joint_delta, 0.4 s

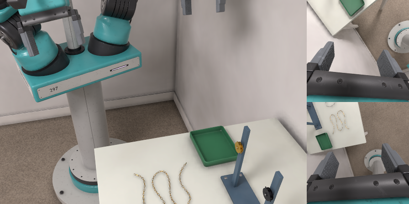R joints -20 11 114 -39 45 -112, 566 -209 1165, 40 -1 -92, -40 -90 -17, 94. L joints -16 8 118 -25 40 143, 535 227 1138, 35 -15 -92, -87 -41 -27, 94. Camera 1179 -350 1463, -67 42 -61, 54 84 -1

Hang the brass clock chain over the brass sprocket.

R497593468422489559500
